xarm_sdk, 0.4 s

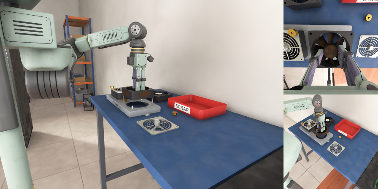R 591 1 117, -1 0 -100, -25 -97 0, 45. Base. Camera 95 -542 255, 68 70 -24, 72 -69 1
arm.set_servo_cartesian([590.7, 0.5, 117.4, 179.7, 0.3, -14.4])
arm.set_gripper_position(316)
base.move(0.0, 0.0, 0.0)

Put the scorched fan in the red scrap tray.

arm.set_servo_cartesian([598.7, -7.9, 158.6, 179.5, 0.3, -14.4])
arm.set_gripper_position(256)
base.move(0.0, 0.2, 0.0)
